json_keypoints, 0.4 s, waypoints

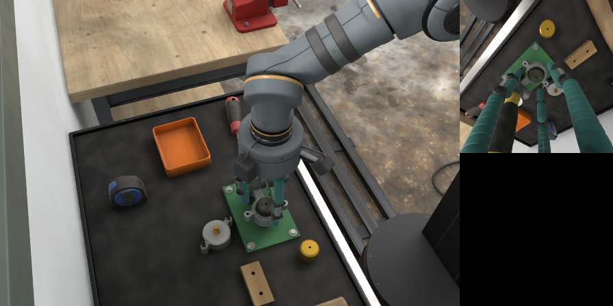R 653 31 1046, 0 1 -100, 1 100 1, 66. Base. Camera 849 457 1775, -18 -60 -78, -95 32 -2
{"arm": {"points": [653.5, 30.4, 1165.7, 652.7, -12.1, 1045.4, 653.6, 74.2, 1045.9]}, "base": [0.0, 0.0, 0.000]}

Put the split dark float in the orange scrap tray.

{"arm": {"points": [653.3, 30.8, 1159.0, 652.8, -12.1, 1038.9, 653.6, 74.2, 1039.1]}, "base": [0.0, 0.1, 0.000]}
